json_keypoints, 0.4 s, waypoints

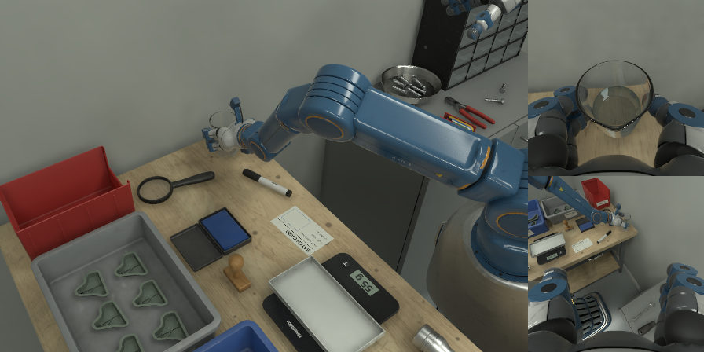R 391 -84 376, 40 70 -59, 85 -53 -5, 115, tips 0 -72 116, 15 70 117, -15 70 117. L 690 331 65, 88 -3 -47, -3 -100 0, 63, tips 0 43 116, 15 -42 117, -15 -41 117. Camera -191 842 874, 59 -42 -69, -58 -82 0
{"right": {"points": [343.2, -167.5, 447.5, 334.2, -48.0, 379.9, 448.2, -119.2, 372.8], "thumb": [0.0, -71.6, 115.8], "index": [15.3, 70.4, 117.4], "middle": [-15.3, 70.4, 117.4]}, "left": {"points": [584.6, 334.1, 121.6, 689.1, 289.5, 65.0, 691.8, 372.0, 65.2], "thumb": [0.0, 43.3, 115.6], "index": [15.3, -42.4, 117.1], "middle": [-15.2, -41.2, 117.2]}}

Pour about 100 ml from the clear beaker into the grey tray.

{"right": {"points": [343.0, -167.5, 447.5, 334.1, -48.0, 380.0, 448.1, -119.2, 372.9]}, "left": {"points": [579.7, 341.5, 163.3, 684.5, 304.3, 107.1, 686.8, 371.9, 107.2], "thumb": [0.0, 31.3, 112.9], "index": [15.3, -32.0, 115.5], "middle": [-15.2, -31.3, 115.3]}}
